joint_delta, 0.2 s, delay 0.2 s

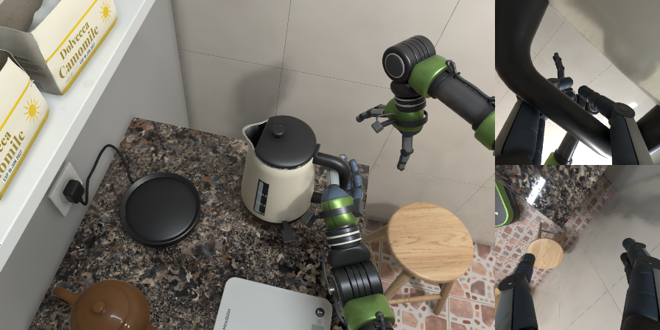R joints 0 42 43 0 -114 0, 672 -222 71, 18 0 -98, 98 0 18, 126, tips 0 -75 146, 12 74 147, -12 74 147. L joints -21 1 78 7 35 -142, 625 -38 174, 71 -69 -12, 52 41 75, 6, tips 0 10 143, 12 -15 145, -12 -11 145. Torso joints 796. Camera 352 380 869, 45 -30 -84, -53 -85 3

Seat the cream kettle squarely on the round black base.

R500498504500499500500 L509500504467500506499t500501500i500504499m500501500
